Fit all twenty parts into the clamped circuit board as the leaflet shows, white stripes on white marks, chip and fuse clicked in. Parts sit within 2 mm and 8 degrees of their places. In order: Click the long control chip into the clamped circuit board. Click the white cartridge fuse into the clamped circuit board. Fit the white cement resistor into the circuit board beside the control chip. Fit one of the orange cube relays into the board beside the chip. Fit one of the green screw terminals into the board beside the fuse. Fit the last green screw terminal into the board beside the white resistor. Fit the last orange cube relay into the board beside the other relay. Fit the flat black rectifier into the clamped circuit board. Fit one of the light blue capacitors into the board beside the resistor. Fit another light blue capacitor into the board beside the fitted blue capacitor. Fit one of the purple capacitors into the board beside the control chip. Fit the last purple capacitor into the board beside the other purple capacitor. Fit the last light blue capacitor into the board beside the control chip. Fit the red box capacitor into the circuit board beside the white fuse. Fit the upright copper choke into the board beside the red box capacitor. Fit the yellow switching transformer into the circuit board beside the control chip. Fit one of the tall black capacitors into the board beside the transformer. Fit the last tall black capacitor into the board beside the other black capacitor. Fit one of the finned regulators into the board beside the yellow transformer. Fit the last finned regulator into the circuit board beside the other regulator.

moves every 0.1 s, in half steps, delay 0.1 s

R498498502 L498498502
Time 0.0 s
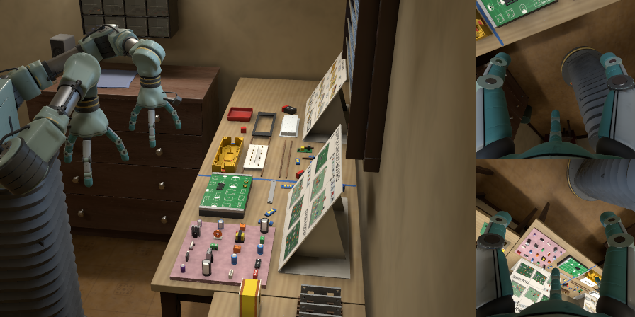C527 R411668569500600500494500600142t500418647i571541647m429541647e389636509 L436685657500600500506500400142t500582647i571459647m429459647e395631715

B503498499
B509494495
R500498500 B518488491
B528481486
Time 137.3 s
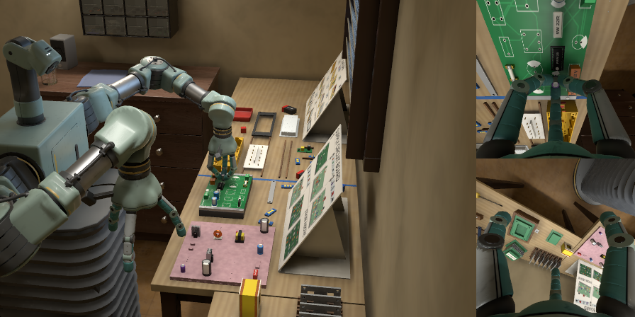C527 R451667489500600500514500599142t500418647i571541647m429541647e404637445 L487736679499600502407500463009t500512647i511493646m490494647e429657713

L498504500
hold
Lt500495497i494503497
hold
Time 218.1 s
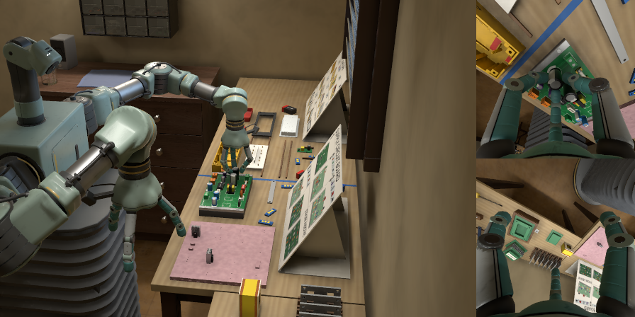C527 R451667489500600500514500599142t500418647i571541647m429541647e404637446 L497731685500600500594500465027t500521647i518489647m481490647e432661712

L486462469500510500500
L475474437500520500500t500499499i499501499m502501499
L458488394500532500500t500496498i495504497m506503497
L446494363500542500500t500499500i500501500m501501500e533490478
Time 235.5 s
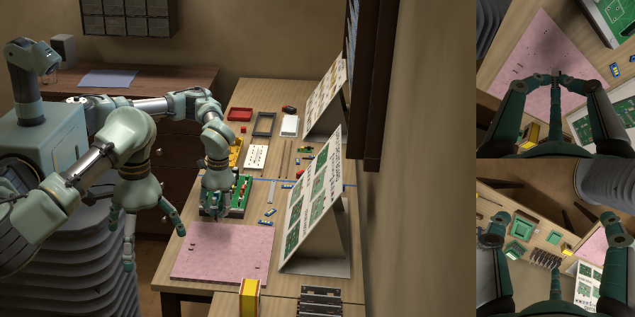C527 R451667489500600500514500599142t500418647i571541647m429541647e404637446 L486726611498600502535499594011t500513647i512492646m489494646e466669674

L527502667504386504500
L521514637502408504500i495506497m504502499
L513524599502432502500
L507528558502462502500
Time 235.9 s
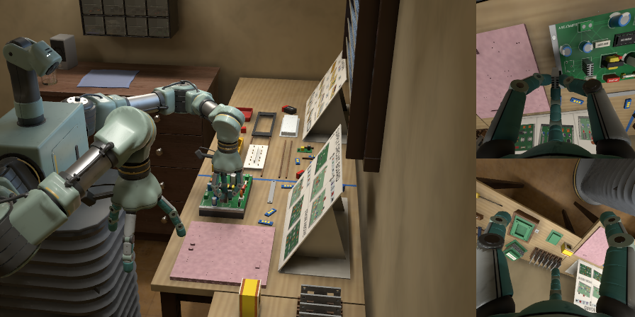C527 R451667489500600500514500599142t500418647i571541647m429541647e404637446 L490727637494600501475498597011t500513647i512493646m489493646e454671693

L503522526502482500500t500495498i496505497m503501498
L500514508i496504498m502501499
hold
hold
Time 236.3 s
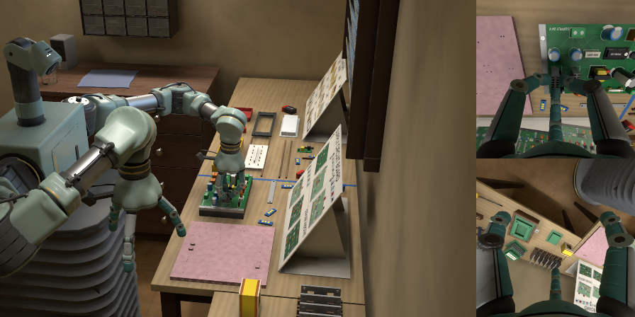C527 R451667489500600500514500599142t500418647i571541647m429541647e404637446 L491731642494600501463497593011t500513647i513493647m489493646e450674696

Li495505497
hold
hold
hold
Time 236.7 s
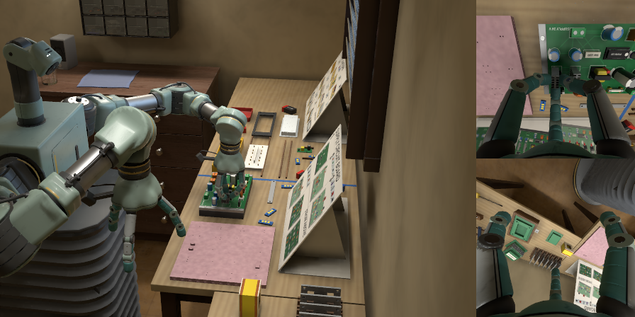C527 R451667489500600500514500599142t500418647i571541647m429541647e404637446 L491731642494600501464497593011t500513647i513493646m489493647e450674696

hold
L498496498
hold
hold
L498498498
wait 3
L498498502498496494500
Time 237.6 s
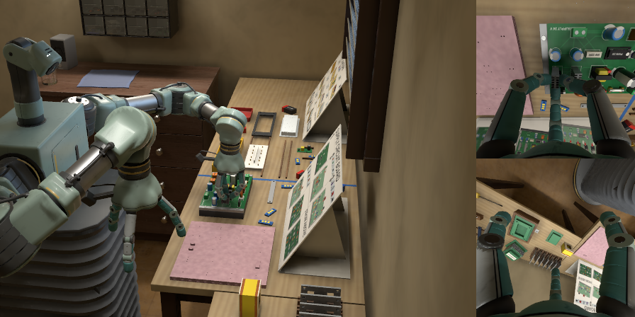C527 R451667489500600500514500599142t500418647i571541647m429541647e404637446 L491731642494600501464497593011t500513647i513493646m489493647e451674696

L500498502497492490500
L500500502
L498502502
L498502502
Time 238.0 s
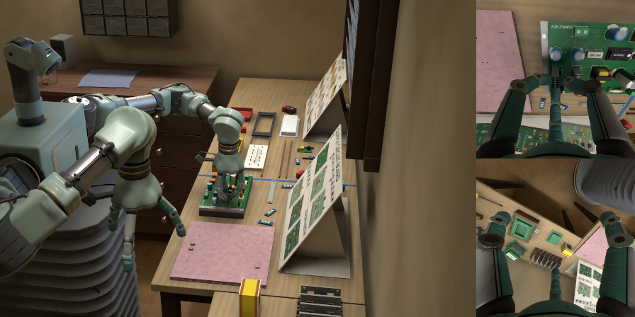C527 R451667489500600500514500599142t500418647i571541647m429541647e404637446 L491732642498600500461499592011t500513647i513493646m489493647e449674697

L498504502
L498506500
L498506500
L498504500
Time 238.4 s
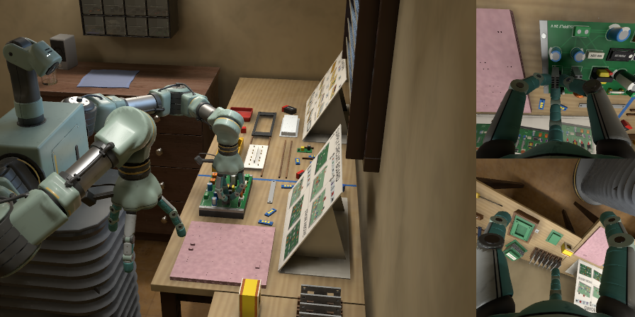C527 R451667489500600500514500599142t500418647i571541647m429541647e404637446 L491733642498600500460499592011t500513647i513493646m489493647e449675698

Li496504497m501502499
hold
hold
L498500500
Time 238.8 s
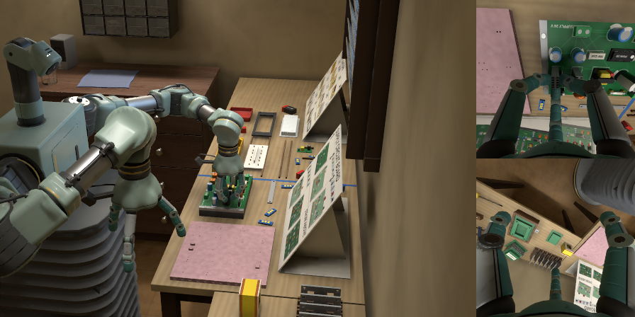C527 R451667489500600500514500599142t500418647i571541647m429541647e404637446 L491733642498600500460499592011t500513647i512493646m488493646e449676698

L498502500t500497498i497503498
Lt500499500i499501500m501500500
Lt500501500i501500500m499500500
Lt500502500i502499500m498499500
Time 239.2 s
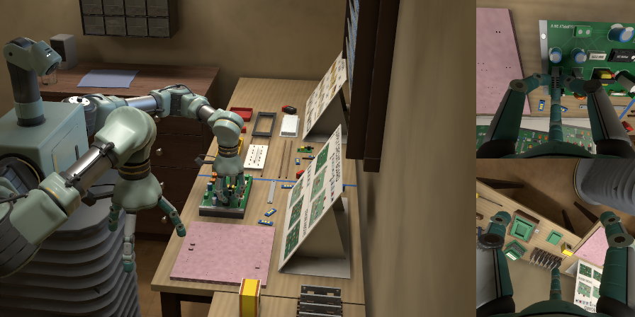C527 R451667489500600500514500599142t500418647i571541647m429541647e404637446 L491734642498600500460499592012t500514647i513492646m488493647e449676698

Lt500503500i503499500m497498500
Li502499500
Lt500502500
Li499500500
Li499500500
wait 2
L498488500
L498476500
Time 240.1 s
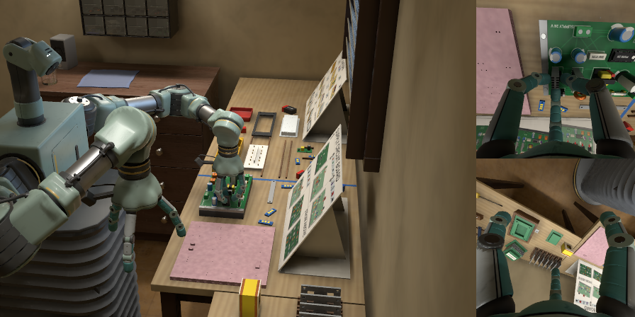C527 R451667489500600500514500599142t500418647i571541647m429541647e404637446 L491734642498600500460499592018t500517647i515491646m485491647e449676698

L498444500
L496414502t500504500i504498500m496498500
L495388510t500512500i511494500m489494500
L491378519t500520500i518490500m482490500
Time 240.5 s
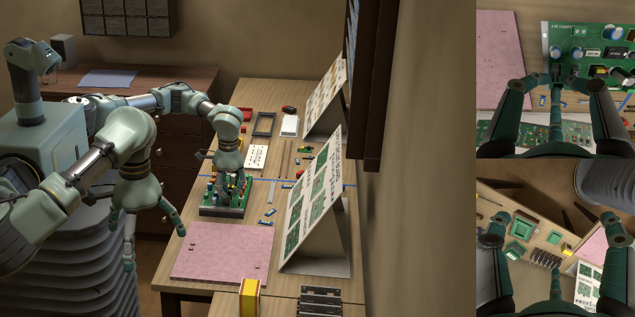C527 R451667489500600500514500599142t500418647i571541647m429541647e404637446 L491725642498600500460499592022t500520647i516490646m483491647e449670698

L488384529t500524499i522488500m478487500
L484400535500500498500
L482432541t500509500
L482460543t500503500
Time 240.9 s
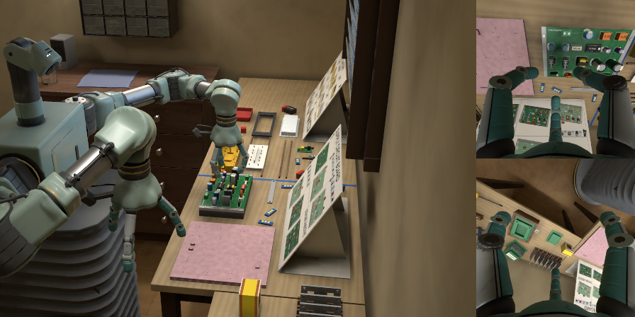C527 R451667489500600500514500599142t500418647i571541647m429541647e404637446 L490709646499600500460500592068t500543646i536479646m464479647e447663700

L482482545
L482492545
L480498545
L480498545
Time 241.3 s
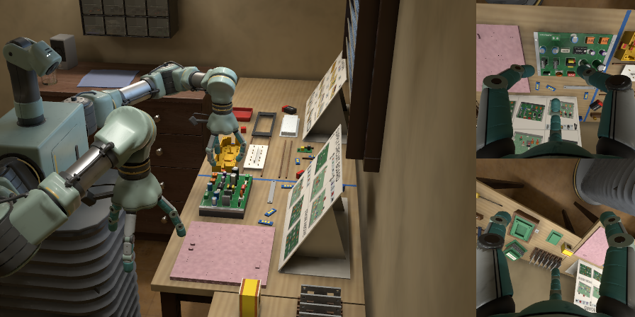C527 R451667489500600500514500599142t500418647i571541647m429541647e404637446 L487704653499600500460500592076t500546646i540477646m460477647e442660705

L480498545
L480498545
L482500541
L484500537500500498500
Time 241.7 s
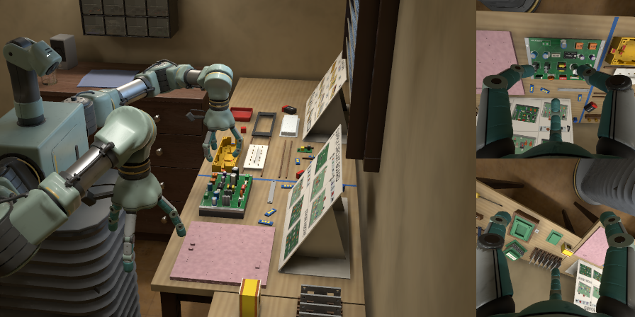C527 R451667489500600500514500599142t500418647i571541647m429541647e404637446 L485704660499600500460500592076t500546646i540477646m460477647e436660709

L487500527
L491500519
hold
hold
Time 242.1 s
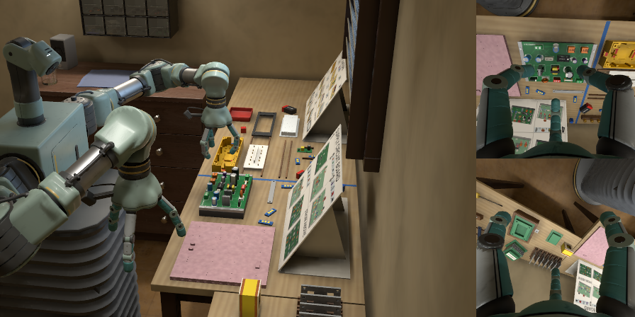C527 R451667489500600500514500599142t500418647i571541647m429541647e404637446 L483705665500600500460501592076t500546646i540477646m460477647e432660712

hold
hold
hold
hold
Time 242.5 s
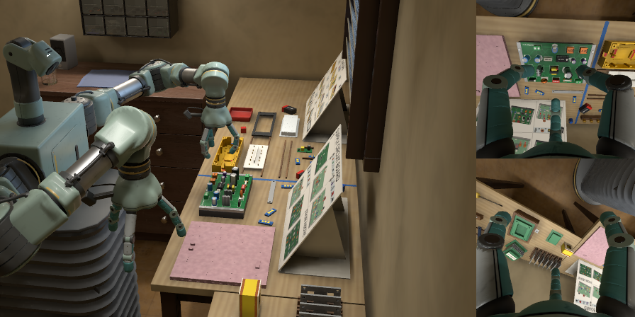C527 R451667489500600500514500599142t500418647i571541647m429541647e404637446 L483705666500600500460500592076t500546646i540477646m460477647e431660712

hold
hold
hold
hold
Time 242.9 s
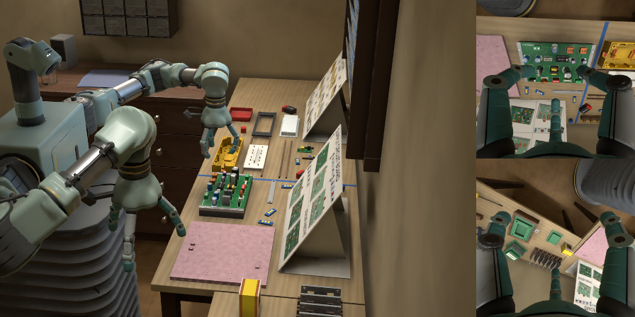C527 R451667489500600500514500599142t500418647i571541647m429541647e404637446 L483705666500600500460500592076t500546646i540477646m460477647e431660712

hold
hold
hold
hold
hold
hold
hold
L498498500
done
